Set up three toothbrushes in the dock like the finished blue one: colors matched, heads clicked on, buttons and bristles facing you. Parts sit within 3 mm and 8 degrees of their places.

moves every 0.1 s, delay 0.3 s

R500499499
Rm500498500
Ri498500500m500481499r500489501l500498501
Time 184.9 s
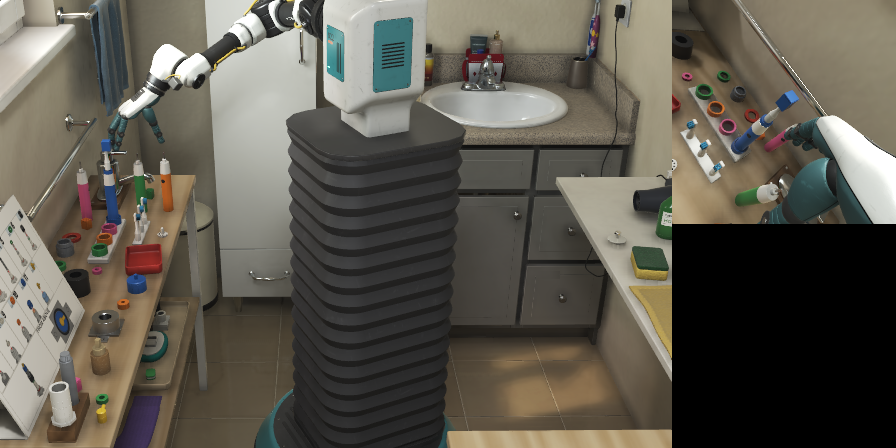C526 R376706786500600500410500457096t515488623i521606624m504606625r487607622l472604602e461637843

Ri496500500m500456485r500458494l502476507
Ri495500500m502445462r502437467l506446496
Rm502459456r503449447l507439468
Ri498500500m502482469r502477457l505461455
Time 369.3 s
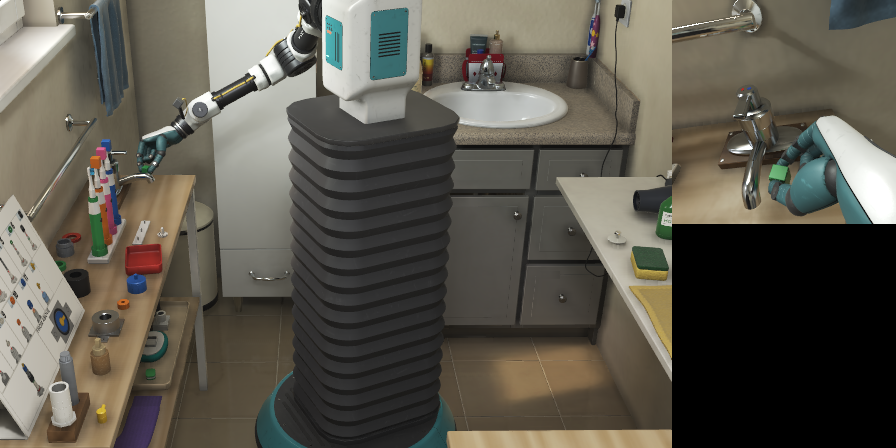C526 R370739827477571433406501533005t515531624i516559626m507544564r490541558l478541552e476668856

R503486492500506500500r499502499
R503487492499505500500
R502487493499505500500
R503484492500507500500
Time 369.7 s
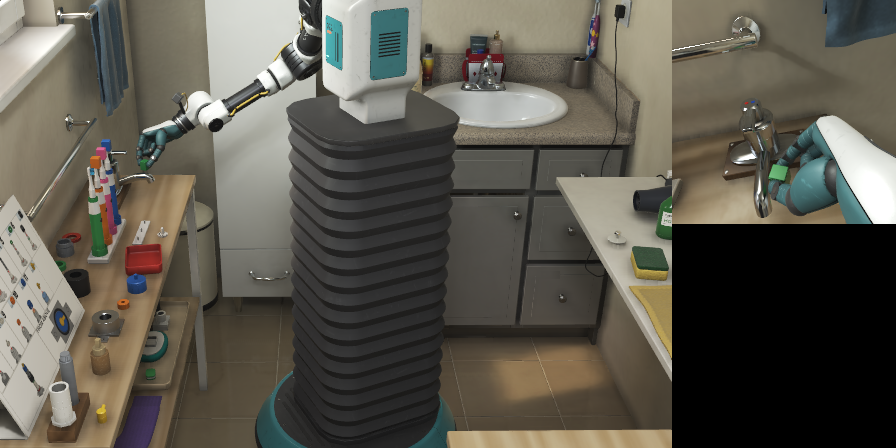C526 R371734824471571436409500541006t515531624i516559626m507545563r490542556l478542551e481670856

R504479489500510500500
R504476487500511501500
R503471484500511501500
R503463478499513500500
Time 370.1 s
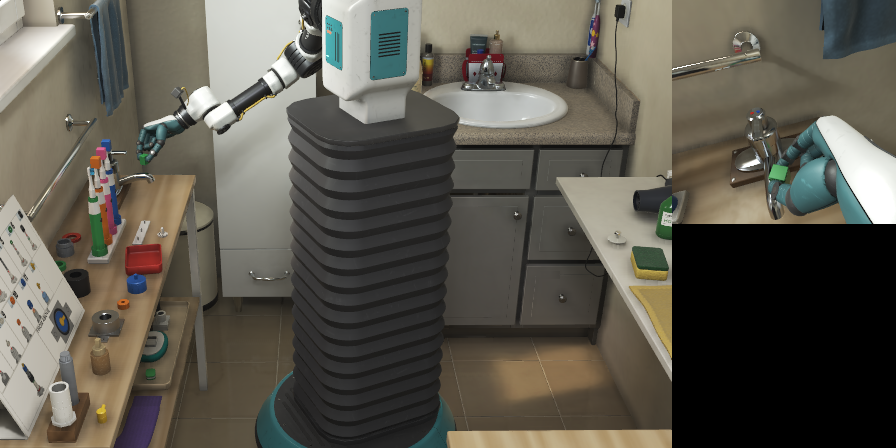C526 R372728821465571439414500551006t515531624i516559626m507545563r489543556l478542551e483667858

R503457472499514500500
R502457468500512500500
R500458466500509500500
R498460464500506500500
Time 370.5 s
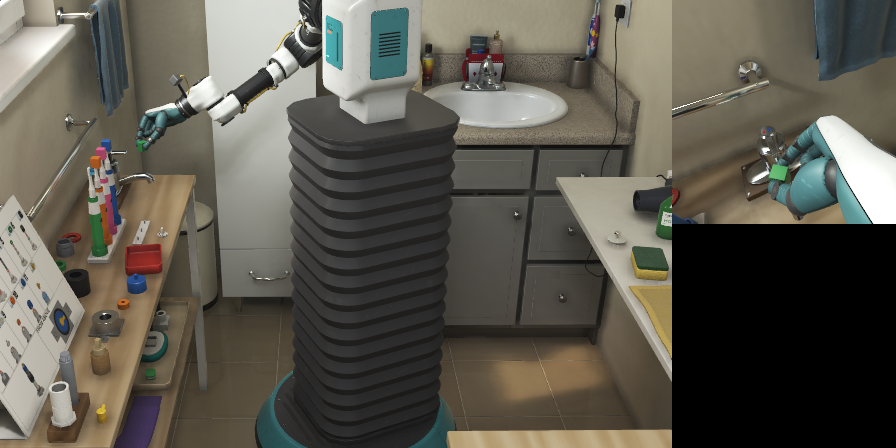C526 R372715814455571445423500564006t515531624i516559626m507545563r489543556l478542551e482662861

R497464466501504500500
R498471471
R498479479500501499500
R499489490
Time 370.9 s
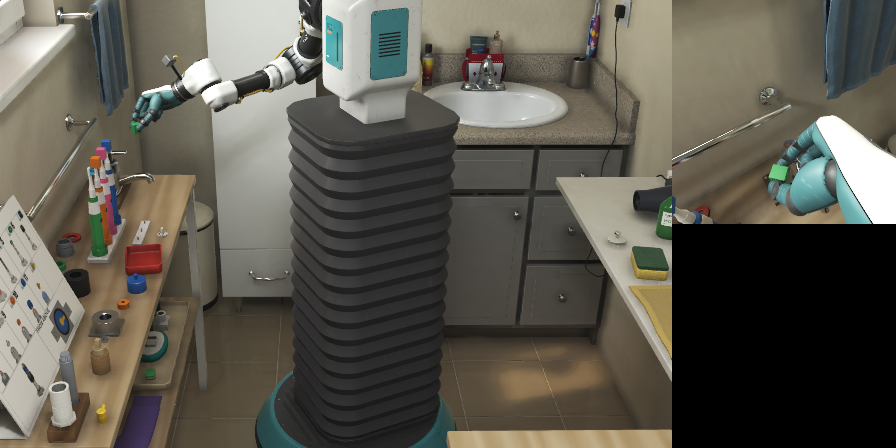C526 R372696799448570452432500573006t515531624i516559626m507545563r489543556l478542551e480677848

R500497497500501500500
hold
hold
B500502500
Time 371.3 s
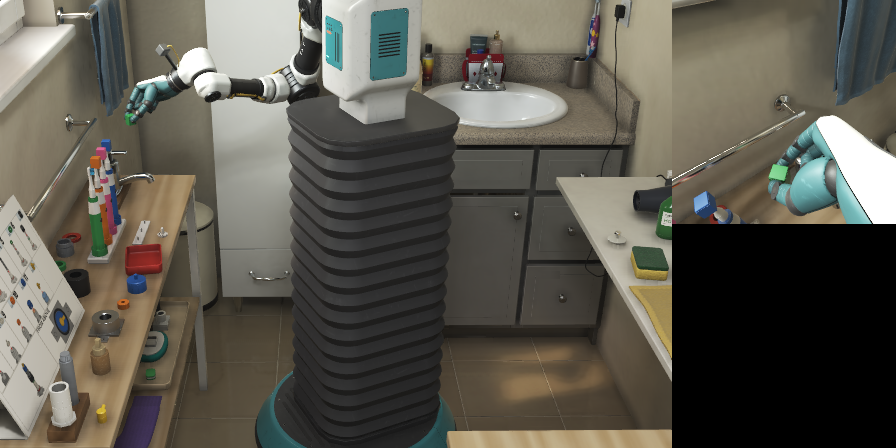C526 R372691794448571453433500574006t515531624i516559626m507545563r489543556l478542551e478684839

B500511500
B500525500
B500539500
B500549500
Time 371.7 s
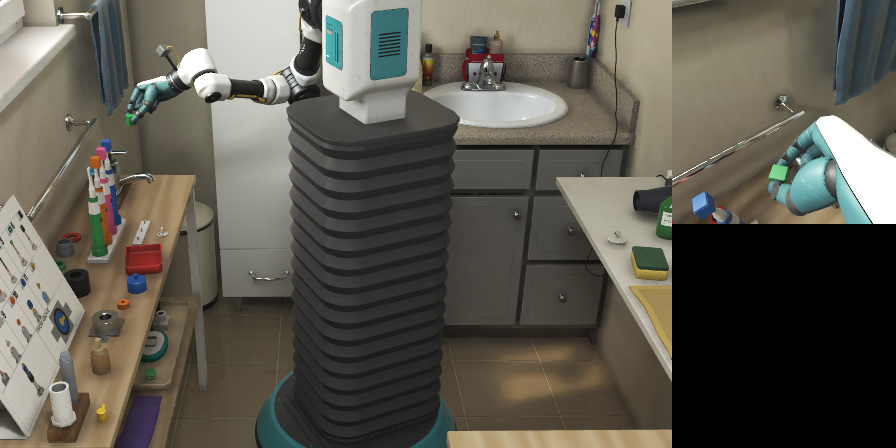C526 R372691794448571453433500574006t515531624i516559626m507545563r489543556l478542551e478685839

B500555500
B499557500
B499554500
B500547500
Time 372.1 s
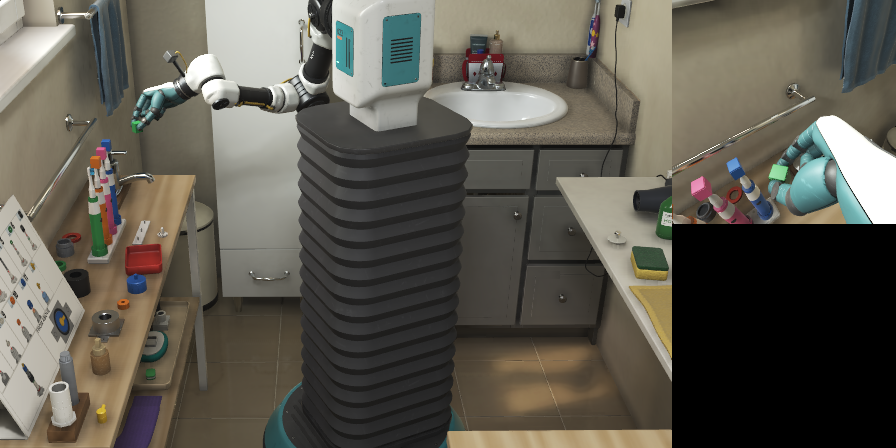C526 R380691777448571453433500574006t515531624i516559626m507545563r489543556l478542551e485686824

B500536500
B500523500
hold
hold
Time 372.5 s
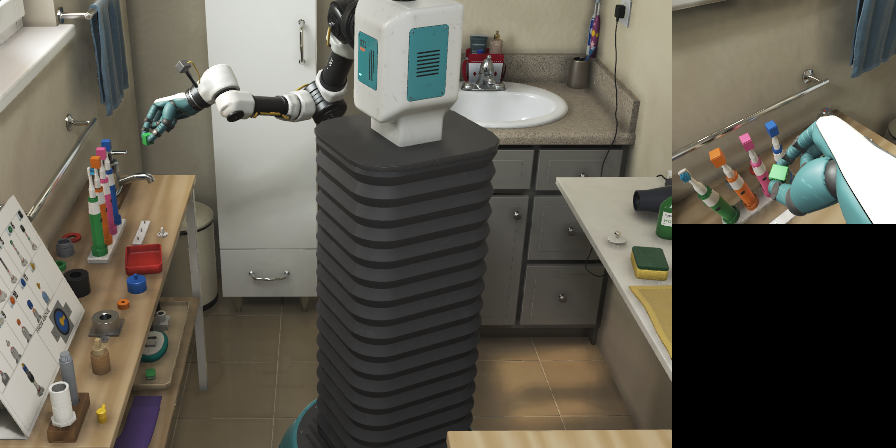C526 R390691756447571453433500574006t515531624i516559626m507545563r489543556l478542551e496684802

R498500503
hold
hold
hold
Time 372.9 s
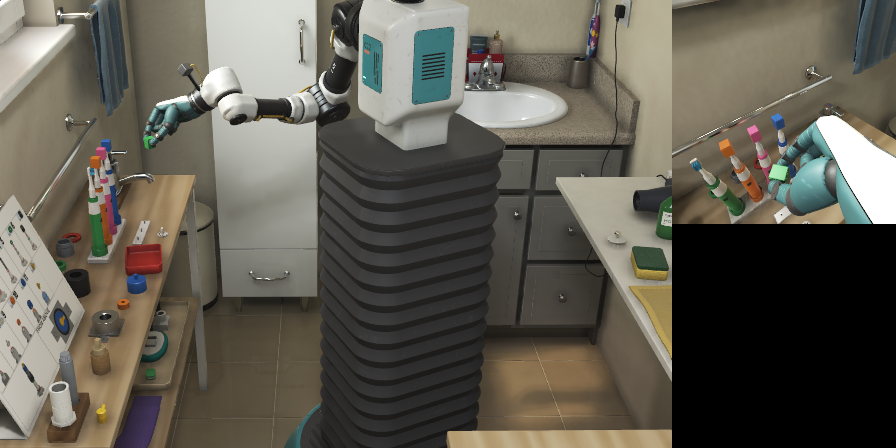C526 R391692755448571453433500575006t515531624i516559626m507545563r489543556l478542551e497684800

hold
hold
hold
R493499492500506500500
